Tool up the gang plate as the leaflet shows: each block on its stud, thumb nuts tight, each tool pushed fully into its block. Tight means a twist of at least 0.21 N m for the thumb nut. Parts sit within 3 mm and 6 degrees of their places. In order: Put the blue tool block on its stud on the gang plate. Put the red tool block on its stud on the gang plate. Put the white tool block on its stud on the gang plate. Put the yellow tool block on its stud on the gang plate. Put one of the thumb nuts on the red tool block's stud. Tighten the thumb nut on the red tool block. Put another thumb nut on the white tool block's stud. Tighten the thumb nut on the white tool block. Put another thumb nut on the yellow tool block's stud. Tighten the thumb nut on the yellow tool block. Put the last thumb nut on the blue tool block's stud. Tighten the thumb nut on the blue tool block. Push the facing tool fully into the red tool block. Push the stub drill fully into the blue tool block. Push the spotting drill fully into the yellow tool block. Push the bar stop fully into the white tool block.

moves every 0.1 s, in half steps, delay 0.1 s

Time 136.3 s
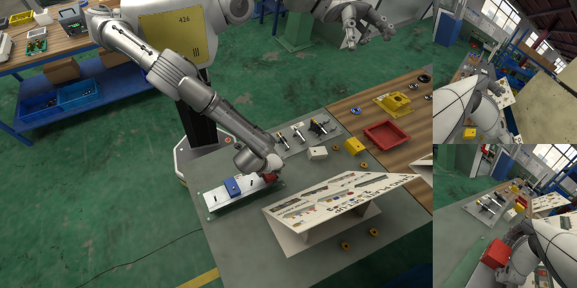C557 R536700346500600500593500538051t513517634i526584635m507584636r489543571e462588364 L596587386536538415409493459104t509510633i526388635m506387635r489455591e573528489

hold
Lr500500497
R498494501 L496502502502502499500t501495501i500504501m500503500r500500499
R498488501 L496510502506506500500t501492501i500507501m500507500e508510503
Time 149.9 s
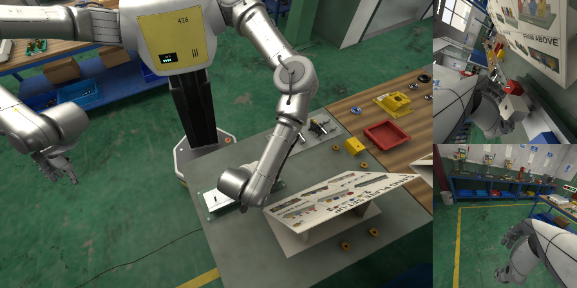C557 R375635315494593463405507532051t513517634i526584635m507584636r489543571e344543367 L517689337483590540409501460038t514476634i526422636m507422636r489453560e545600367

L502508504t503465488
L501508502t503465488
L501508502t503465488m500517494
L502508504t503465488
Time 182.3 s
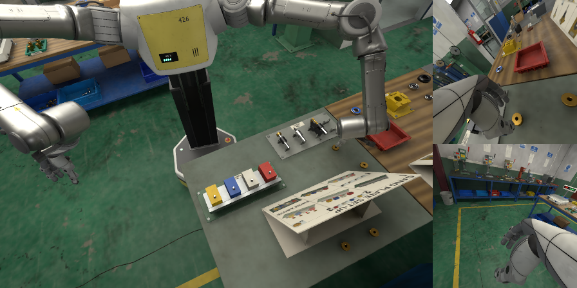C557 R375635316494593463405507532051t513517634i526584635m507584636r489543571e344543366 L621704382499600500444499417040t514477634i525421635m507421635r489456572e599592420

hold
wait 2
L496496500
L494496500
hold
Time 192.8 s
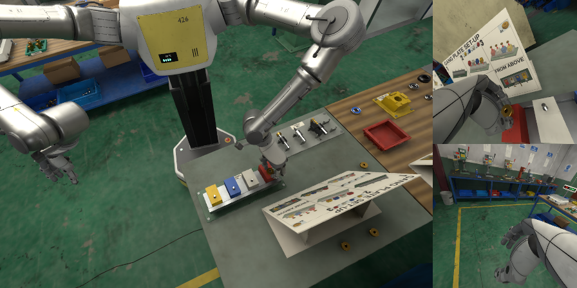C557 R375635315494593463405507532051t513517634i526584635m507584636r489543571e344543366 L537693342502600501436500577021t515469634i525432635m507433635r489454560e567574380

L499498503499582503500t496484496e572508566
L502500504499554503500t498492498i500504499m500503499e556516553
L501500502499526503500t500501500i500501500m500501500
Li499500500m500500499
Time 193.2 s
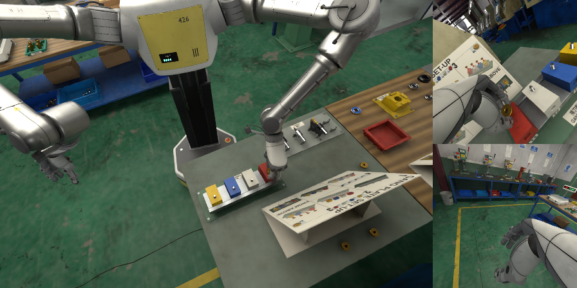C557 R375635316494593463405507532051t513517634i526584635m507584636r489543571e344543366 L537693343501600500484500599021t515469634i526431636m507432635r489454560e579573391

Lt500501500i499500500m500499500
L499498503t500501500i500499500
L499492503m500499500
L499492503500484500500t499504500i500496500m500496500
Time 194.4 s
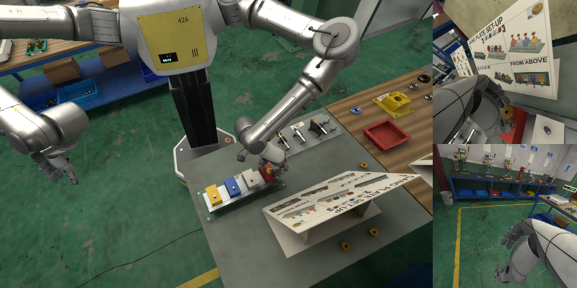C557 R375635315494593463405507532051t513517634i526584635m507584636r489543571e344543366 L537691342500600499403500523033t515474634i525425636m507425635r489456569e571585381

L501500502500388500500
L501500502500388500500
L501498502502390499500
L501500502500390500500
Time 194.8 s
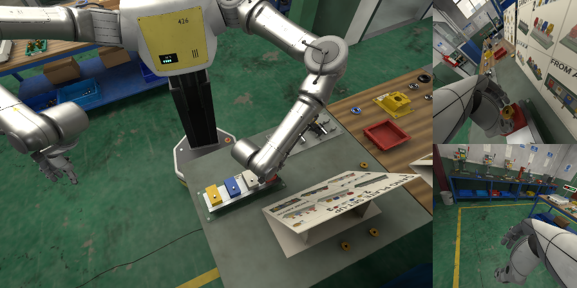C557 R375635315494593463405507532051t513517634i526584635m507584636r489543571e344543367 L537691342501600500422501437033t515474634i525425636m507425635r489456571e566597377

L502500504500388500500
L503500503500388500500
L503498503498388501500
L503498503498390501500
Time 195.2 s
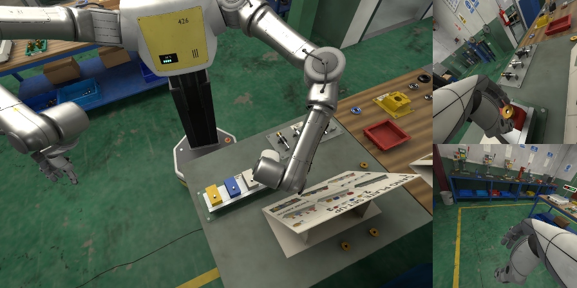C557 R375635315494593463405507532051t513517634i526584635m507584636r489543571e344543367 L537691342501600501483501401033t515474634i525425636m507425635r489456571e568604380

L502500504498390501500
L502500504498388501500
L503498501498388501500
L503498501499388503500e557508572
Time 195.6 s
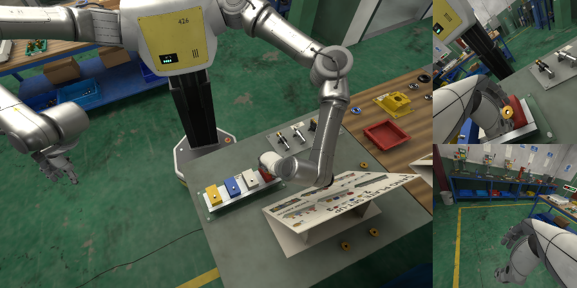C557 R375635315494593463405507532051t513517634i526584635m507584636r489543571e344543367 L537692343502600501560499420033t515474634i525425636m507425635r489456571e577610389

L503498503497388503500
L502498504496398502500
L502498504498416501500
L501498502499442503500t500497500i500505499m500503500
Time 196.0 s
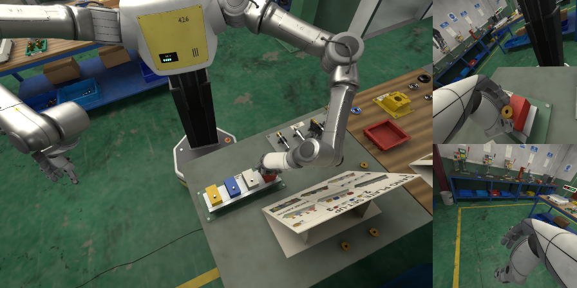C557 R375635316494593463405507532051t513517634i526584635m507584636r489543571e344543366 L537691343502600501599498490033t515474634i525425636m507425635r489456571e592609408

L501504502497472503500t501496500i500506499m500505500
Lt501496500i500506500
L499502503t501496500i500504500m500505500
Li500499500m500505500
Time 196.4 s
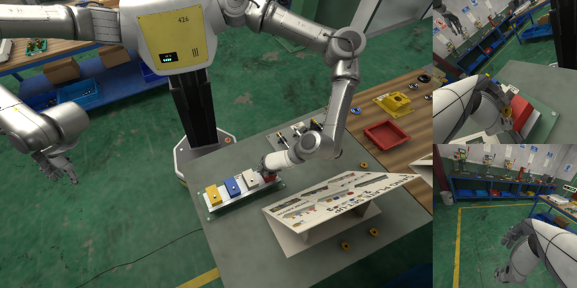C557 R375635315494593463405507532051t513517634i526584635m507584636r489543571e344543366 L537692343500600500600500502025t515470634i526430636m507429635r489456571e593610411

L501500502t500499500i500501500m501500500
L501500502t500493499i499505499m500502499r500500499
Lt501489497i499508498m500505497r500500497
Lt501489497
L499500503500516500500t501488497i499508498m500507498r500500497
L499498503500540500500t501489497r500500497
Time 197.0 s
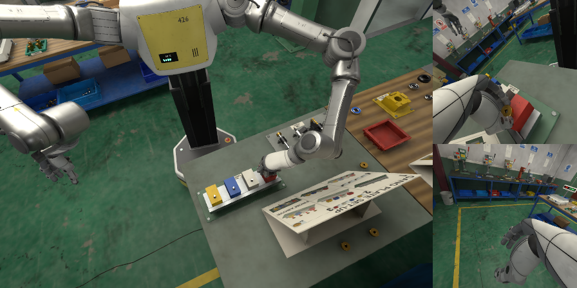C557 R375635315494593463405507532051t513517634i526584635m507584636r489543571e344543366 L537692343500600500600500502022t515469634i526431635m507431635r489456569e593610412

L499498503500568500500t501488497i499508498r500500497
L499500503501592497500t501488497r500500497
L499500503501606497500t501486497i499508498r500499497
L499498503501610497500t501484495i499509497m500507497r500499497
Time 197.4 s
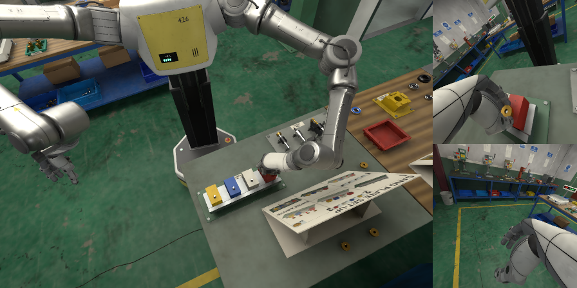C557 R375635315494593463405507532051t513517634i526584635m507584636r489543571e344543366 L537692343500600500590500457022t515469634i526431635m507431635r489456565e587611402

L499500503501612497500t501483495m499508497r500499497
L501500502501612497500t501483495
L501498502501612497500t501483495r500499498
L499498503501610497500t501483495
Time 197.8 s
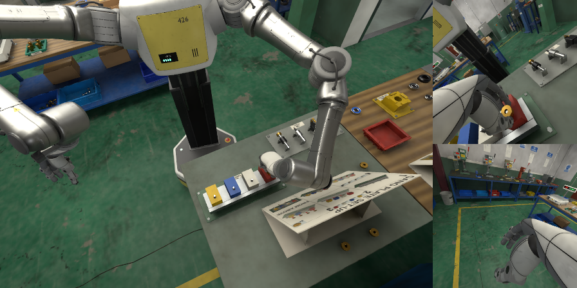C557 R375635315494593463405507532051t513517634i526584635m507584636r489543571e344543366 L537692343499600500531500405021t515469634i526432635m506432635r489455562e575609387

L499498503501610497500t501483495i498508498r500498499
L499498503501612497500t501483495e464462465
L499498503501612497500t501483495
L500498504499612498500t501483495
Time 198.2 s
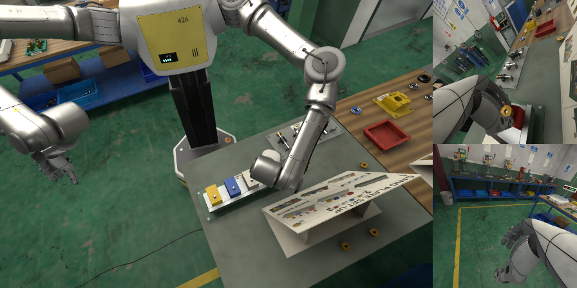C557 R375635315494593463405507532051t513517634i526584635m507584636r489543571e344543366 L537692342500600500452500412021t515469634i526432635m506432635r489453560e567602379

L500498504500610500500t501483495
L500500504502610499500t501483495m501507497
L500500504500612500500t501483495
L502498504500612500500t501483495
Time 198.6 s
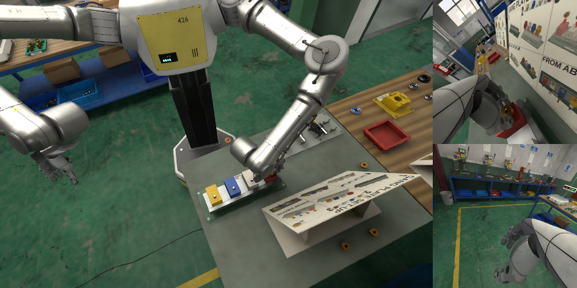C557 R375635315494593463405507532051t513517634i526584635m507584636r489543571e344543366 L537692342501600501401501485021t515469634i526432635m506432635r489453560e567591378

L502498504500610500500t501483495e526452522
L502500504500610500500t501483495
L502500504501612502500t501483495
L502498504501612502500t501483495e542454545
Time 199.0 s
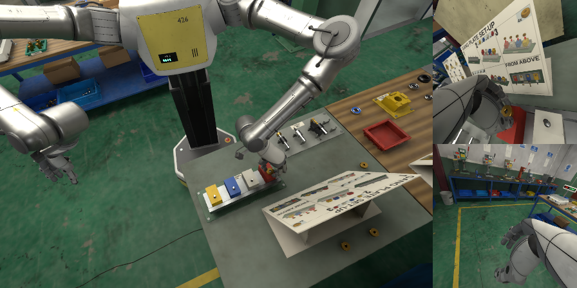C557 R375635315494593463405507532051t513517634i526584635m507584636r489543571e344543367 L537693342501600501415501553021t515469634i526432635m507432635r489453560e572583382

L502498504499602503500t501483495
L502498504499584503500t501483495
L502498504499556503500t500491498i499504499m500503499
L502498504499526503500t500501500i500501500m500501500
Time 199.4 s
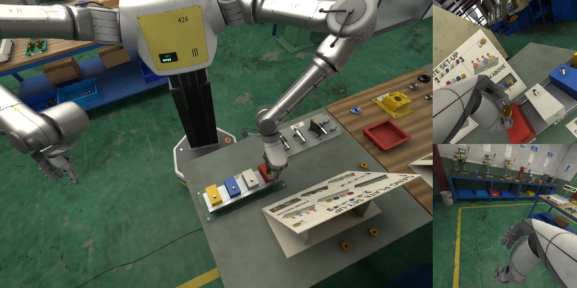C557 R375635316494593463405507532051t513517634i526584635m507584636r489543571e344543366 L537692342501600501473500596021t515469634i526432635m507432635r489453560e580575391

Li500499500m500499500
hold
L500498504t500500499i500499500m500499500
L500494504500500500500t500501500i500499500m500498500
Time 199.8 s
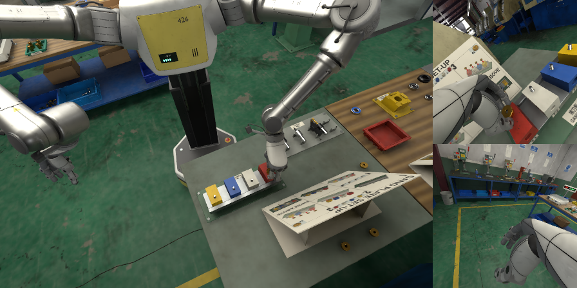C557 R375635315494593463405507532051t513517634i526584635m507584636r489543571e344543366 L537692342501600500484500599024t515471634i526430636m507431635r489453560e581574393

L500492504500486500500t499504500i500496500m500495500
L499494503500460500500i499496499m500496500e485510480
L498498501500432500500t500501500
L498500501500406500500i500498500m500499500r500502504e458538450
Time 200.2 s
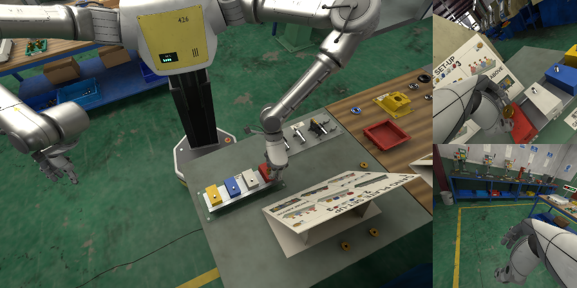C557 R375635316494593463405507532051t513517634i526584635m507584636r489543571e344543366 L537691343500600500465500594032t514474634i526426635m507426635r489453560e579576390

L496500502499392498500m500499500r500503507
L496498502499390498500r500503507
L497498503501390497500r500501506
L500500504502388499500i499500500r500501504
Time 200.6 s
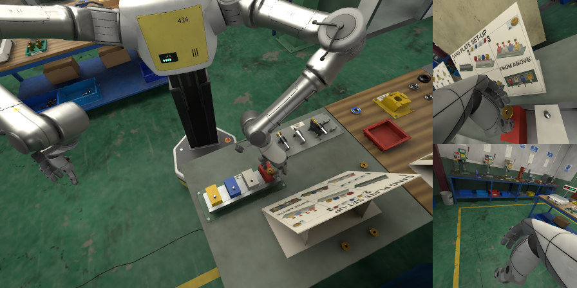C557 R375635315494593463405507532051t513517634i526584635m507584636r489543571e344543366 L537691342500600500414500551032t515473634i526425635m507425635r489456566e573583383

L499500503500388500500r500500503
L499500503500390500500
L499500503500390500500e479546487
L501500502500390500500
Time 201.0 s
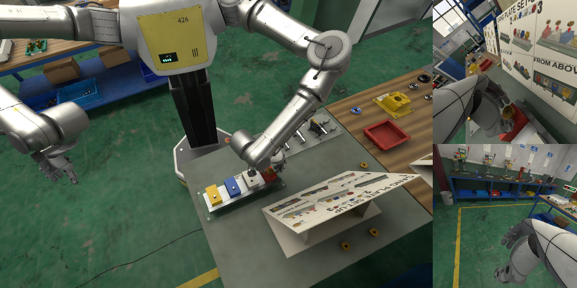C557 R375635315494593463405507532051t513517634i526584635m507584636r489543571e344543367 L537691343500600500407500463032t515473634i525425635m507425635r489456571e566595378

L500500500500390500500
L501500502500390500500
L501500502500390500500
L503500501498390501500
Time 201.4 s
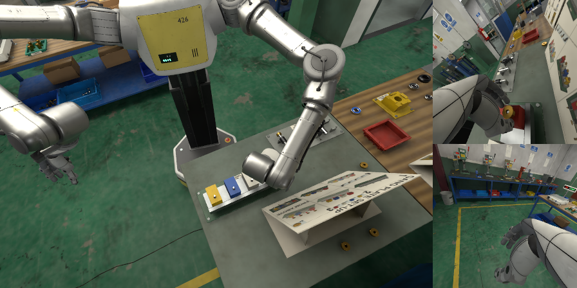C557 R375635315494593463405507532051t513517634i526584635m507584636r489543571e344543367 L537691343501600501463501407032t515473634i525425635m507425635r489456571e568604380

L503500503498388501500
L502500504498388501500
L502498504498388501500
L501498502498390501500
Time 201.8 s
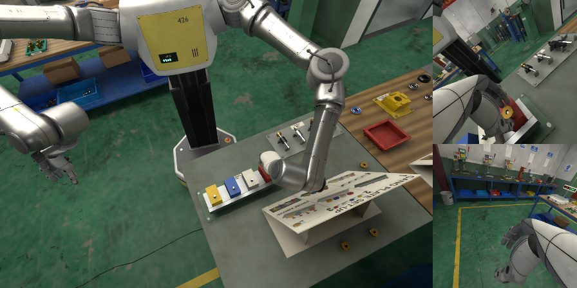C557 R375635315494593463405507532051t513517634i526584635m507584636r489543571e344543367 L537692343501600501533500406032t515473634i525425635m507425635r489456571e574609386

L503500501496388502500
L501500502496390502500e561502581
L502498504496398502500
L501496502497416503500
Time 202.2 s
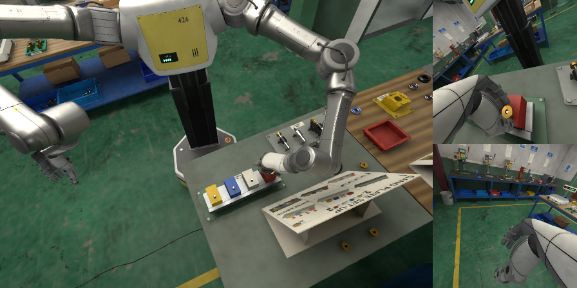C557 R375635315494593463405507532051t513517634i526584635m507584636r489543571e344543367 L537692343502600501591499459032t515473634i525425635m507425635r489456571e587611401

L501498502497442503500t500497500i500503500m500503500
L498504501t501496500i500505500m500505500
L498506501498492501500
Lt501497500i500505500m500505500
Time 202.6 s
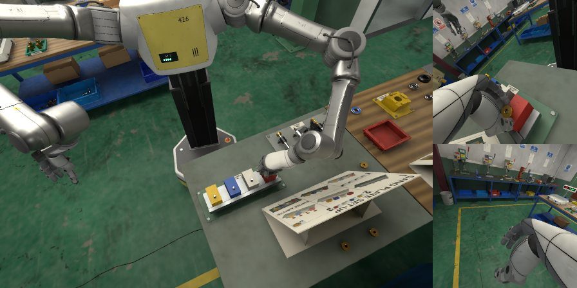C557 R375635316494593463405507532051t513517634i526584635m507584636r489543571e344543366 L537692343501600501600499502026t515471634i525428635m507428635r489456571e593610411

Lt500502500i500505500m500499500
Lt500498499i500501499m500501499
L501498502500502500500t501491498i499503499m500504498r500500498
Lt501488497i499505498m500506498r500500497
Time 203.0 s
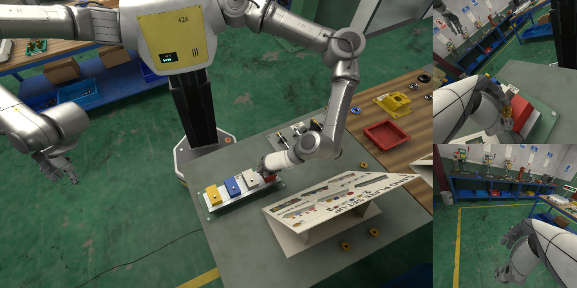C557 R375635315494593463405507532051t513517634i526584635m507584636r489543571e344543366 L537692343500600500600500502025t515471634i526431636m507429635r489456571e593610412

Lt500492499i499505499r500500497
L499498503500514500500t500491498i499506498r500500497
L499498503500540500500t500491498r500500497
L499500503500568500500t500491497r500500497
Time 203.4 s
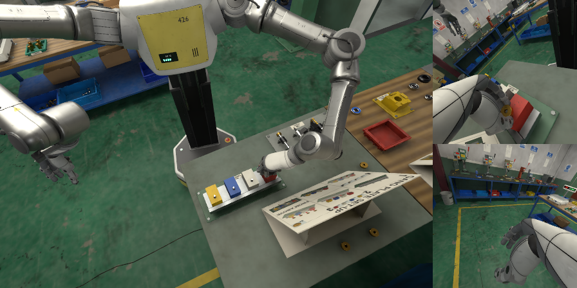C557 R375635315494593463405507532051t513517634i526584635m507584636r489543571e344543366 L537692343500600501600500498022t515468634i525431635m507429635r489456567e593611411

L498500501500592500500t500490497m500506498r500499497
L498498501500606500500t500488497m500507498r500499497
L498498501501610497500t500487496i500506498r500499497
L499498503501612497500t500486496i499507498m499508497r500499497
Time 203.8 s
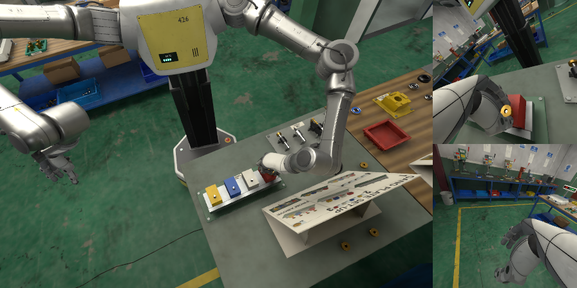C557 R375635315494593463405507532051t513517634i526584635m507584636r489543571e344543366 L537693343499600500580500440022t515469633i525431635m507430635r489455563e584612398

L499498503501612497500t500486496
L499498503501612497500t500486496i499506499r500499499
L497498503501612497500t500486496r500499499
L497498503501612497500t500486496
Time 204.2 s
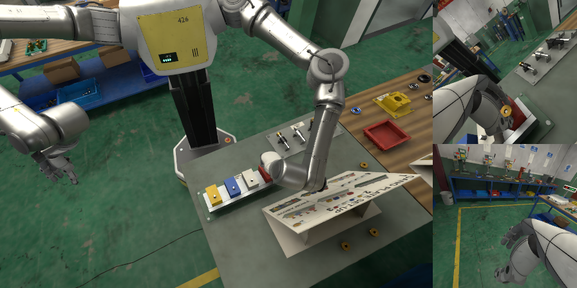C557 R375635315494593463405507532051t513517634i526584635m507584636r489543571e344543366 L537693342499600499511500401021t515469633i525432635m506430635r489454561e572609384

L499498503501612497500t500485496e463460463
L500498504501612497500t500486496
L500498504501612497500t500486496
L500498504502612499500t500485496
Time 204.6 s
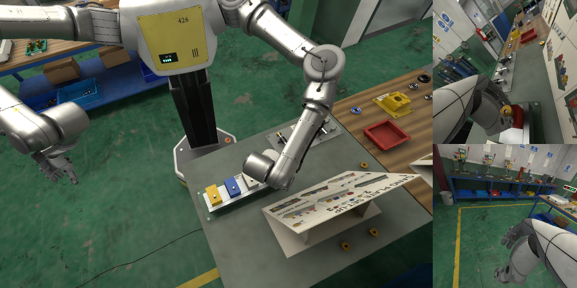C557 R375635315494593463405507532051t513517634i526584635m507584636r489543571e344543367 L537693342500600500435500424021t515469633i525432635m506430635r489454560e566600378

L500498504502612499500t500485496
L500498504500610500500t500486496
L502498504500610500500t499485496
L502498506500612500500t499486496
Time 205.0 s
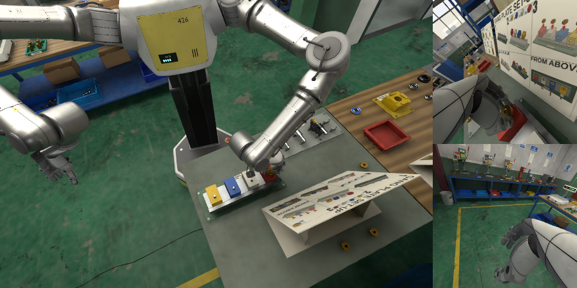C557 R375635315494593463405507532051t513517634i526584635m507584636r489543571e344543367 L537693342500600500400500505021t515469633i525432635m506430635r489454560e569589379

L502498506500612500500t499485496
L502500504500610500500t499485496e536452535
L502498504500610500500t499485496
L502498506501602502500t499485496
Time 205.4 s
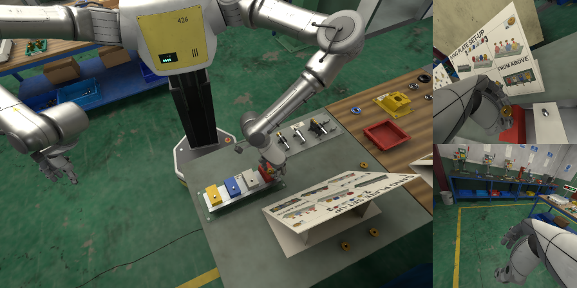C557 R375635316494593463405507532051t513517634i526584635m507584636r489543571e344543366 L537693342501600501435500576021t515469634i525433635m506431635r489454560e576579387

L502498506501586502500t499485496
L504498505498558501500t499492498i500502499m500503499
L503498503498526501500t500501500i500501500m500501500
Li500499500m500499500
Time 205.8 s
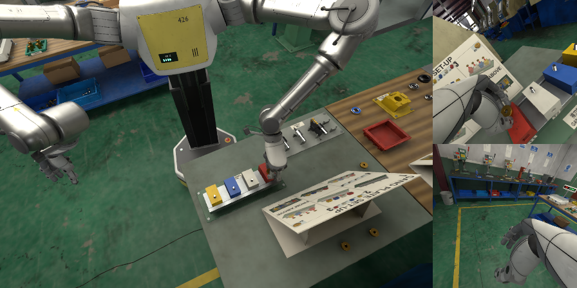C557 R375635315494593463405507532051t513517634i526584635m507584636r489543571e344543366 L537693342501600500481500598022t515469634i526432635m506431635r489454560e581575392

Lt500501500
L502498504i500499500m500499500
L502494504t500501500i500499500m500498500
L500492504500486500500t500503500i499497500m500497500
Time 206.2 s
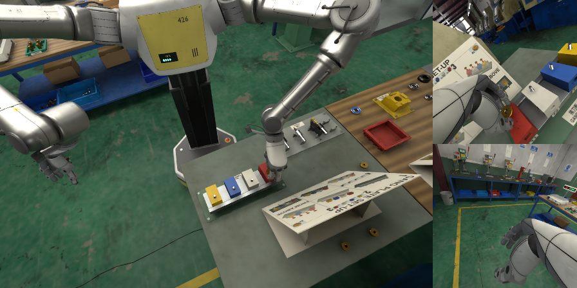C557 R375635315494593463405507532051t513517634i526584635m507584636r489543571e344543366 L537693342501600500484500599025t515471634i526431635m506429635r489454560e581574393

L499494503500460500500i499497500e485510480
L499498503500432500500i499497500
L498500501500408500500t500499500i500498500m500499500r500501502e461536453
L498500501500394500500t500499500m500499500r500501505
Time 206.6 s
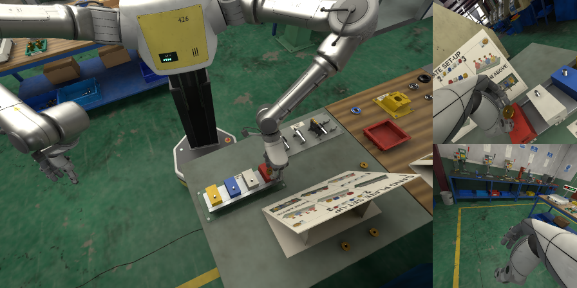C557 R375635316494593463405507532051t513517634i526584635m507584636r489543571e344543366 L537692342500600500457500590031t515474634i525427635m506427635r489454560e579577390

L497500503499388498500i501499500r500502508
L497498503501388497500t500501500r500502507
L499500503502390499500t500501500m501499500r500501505e459548463
L499500503500390500500r500501503
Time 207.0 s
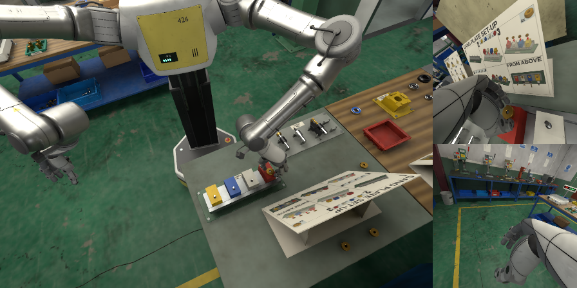C557 R375635315494593463405507532051t513517634i526584635m507584636r489543571e344543366 L537692342500600500406500533031t515473634i526425635m506426635r489456568e571586381

L499500503499390498500r500500502
L499500503500388500500
L501500502500390500500r500500501
L501500502500390500500
